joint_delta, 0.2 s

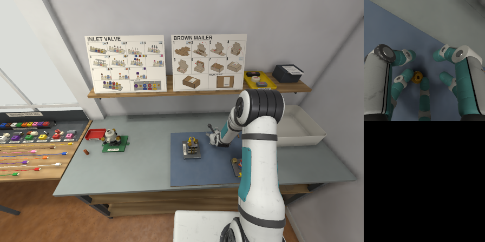R joints 3 44 117 1 -23 107, 673 -34 50, 67 -5 -74, -29 -94 -21, 50, tips 0 -35 147, 34 -11 146, 21 29 146, -16 23 152, -26 -9 152. Torso joints 758. Base. Camera 24 188 857, 71 1 -71, 2 -100 0

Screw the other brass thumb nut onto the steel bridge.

R501488482498573502497t500499500i500500500m501500500r499493498l503506498 B500500500
